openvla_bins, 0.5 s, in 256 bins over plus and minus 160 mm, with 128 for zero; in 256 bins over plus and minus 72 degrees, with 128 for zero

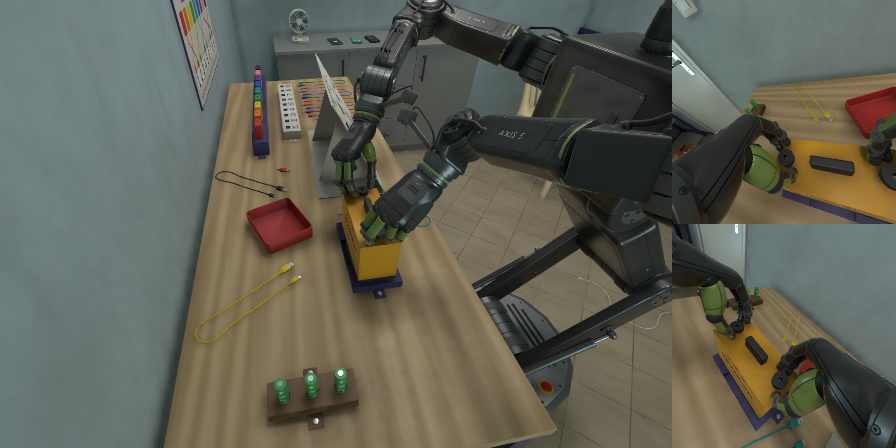R 57 -80 728, 21 87 45, -78 42 -46, 32, tips 15 23 124, 24 70 125, 6 71 125, -10 41 60, -22 40 54. L 82 11 625, -20 57 80, 72 -46 51, 33, tips 15 -23 124, 24 -71 125, 6 -72 125, -10 -42 59, -22 -41 54. Base. Camera 566, 0 -74 -67

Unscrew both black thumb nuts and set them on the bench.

129 128 128 130 173 168 85 128 128 128 128 128 128 129 127 129 128 127 132 128 127 131 128 129 128 128 185 179 86 128 128 128 128 128 128 128 128 128 128 129 133 128 129 132 128 128 128
